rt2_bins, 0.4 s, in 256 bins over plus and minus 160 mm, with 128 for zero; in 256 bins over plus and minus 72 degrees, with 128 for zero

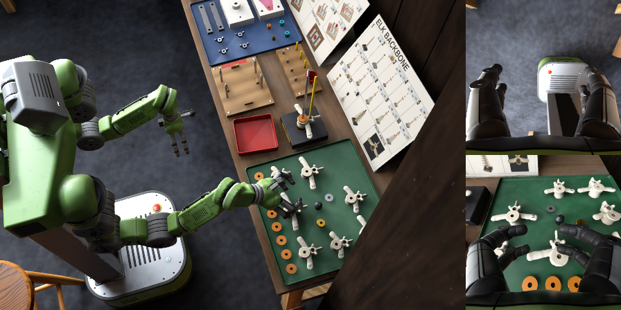R 651 -247 892, 80 1 -60, 1 -100 0, 44, tips 18 -30 130, 18 30 130, -18 30 130, -18 -30 131. L 342 184 715, 0 0 -100, 0 -100 0, 126, tips 18 74 147, 18 -74 147, -18 -74 147, -18 74 147. Base. Camera 401 -746 2196, 7 47 -88, 96 -28 -7

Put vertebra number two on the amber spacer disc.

0 121 107 126 128 128 129 167 128 128 128 128 128 128 128 128 128 128 128 128 128 128 128 128 128 128 0 128 128 128 128 128 128 128 128 128 128 128 128 128 128 128
